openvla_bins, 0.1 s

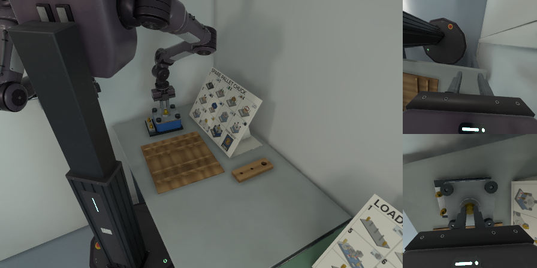R -188 -128 1377, 2 79 61, 93 -24 28, 16. L -499 -124 1239, 2 79 61, -52 -51 68, 37. Base. Camera 1590, -2 -79 -61

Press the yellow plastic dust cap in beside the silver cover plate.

128 129 129 128 128 128 0 128 128 128 128 128 128 85 128 128 128
